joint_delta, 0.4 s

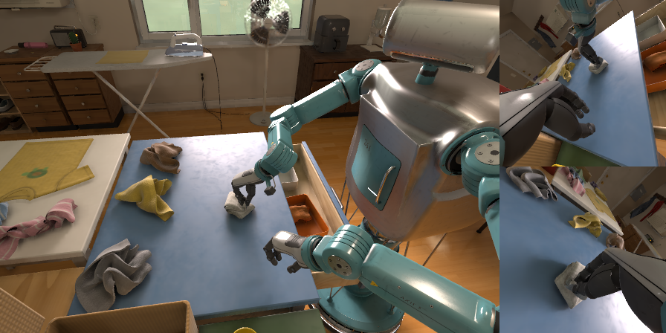R joints 69 8 -73 92 23 -110 98, 528 -32 164, -2 1 -100, 85 -52 -2, 0, tips 15 39 125, 21 52 126, 5 49 125. L joints 68 70 -67 121 78 -47 -1, 468 225 211, 6 -6 -100, -65 75 -8, 22, tips 15 -28 124, 21 -66 126, 4 -65 125. Torso joints 251. Base. Camera 607 553 785, -12 -77 -63, -99 15 1

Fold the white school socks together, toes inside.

R499498490496502507508501t505542476i497473485m500487493 L500500500500500500500501t500500500i500500500m500500500 B500500500
